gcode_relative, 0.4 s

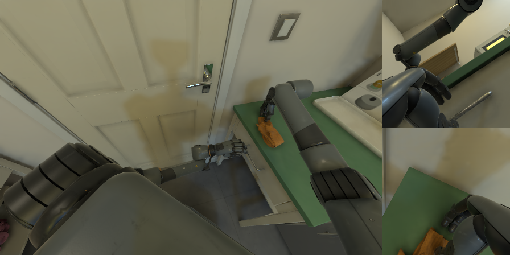R 730 -53 841, -19 -9 -98, 90 38 -21, 36, tips 17 20 123, 26 73 124, 6 73 125, -15 73 121. L 518 -19 739, 48 -77 -42, -23 35 -91, 37, tips 17 -20 123, 26 -73 124, 6 -73 124, -15 -73 121. Base. Camera 115 39 1339, 54 32 -78, 52 -86 0

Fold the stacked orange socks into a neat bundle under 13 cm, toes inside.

T1 G91 G1 X-19.4 Y-7.3 Z-0.4 A0.0 B0.0 C0.0 S36.3
T2 G91 G1 X0.0 Y0.0 Z0.0 A0.0 B0.0 C0.0 S36.7
